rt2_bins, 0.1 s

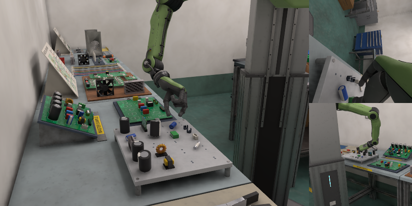R 194 -437 53, 70 -10 -70, 21 97 7, 15, tips 15 26 124, 15 68 125, 6 43 74, -10 40 66. Base. Camera 1121 -443 414, -94 -7 -33, -6 100 -2

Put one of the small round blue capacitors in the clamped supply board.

0 128 128 128 128 128 128 215 128 128 128 128 128 128 128 128 128 128 128 128 128 128 128
